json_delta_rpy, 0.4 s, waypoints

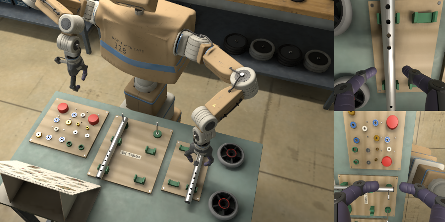R 336 -122 257, 0 0 -100, -99 -17 0, 32, tips 0 -25 130, 0 24 131. L 357 460 79, 0 0 -100, 18 -98 0, 46, tips 0 31 146, 0 -31 147. Base. Camera 1012 622 1344, -53 -26 -81, -45 89 1

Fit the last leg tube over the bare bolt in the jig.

{"right": {"position": {"x": 0.2, "y": 0.2, "z": -0.1}, "thumb": {"thumb_x": 0.0, "thumb_y": 0.2, "thumb_z": -0.1}, "index": {"index_x": 0.0, "index_y": 0.0, "index_z": 0.1}}, "left": {"position": {"x": 1.8, "y": -1.1, "z": -48.2}, "rotation": {"roll": -0.1, "pitch": 0.0, "yaw": -0.5}, "index": {"index_x": 0.0, "index_y": 0.1, "index_z": 0.1}}, "base": {"forward": 0.1, "left": -0.1, "turn_left": 0.0}}
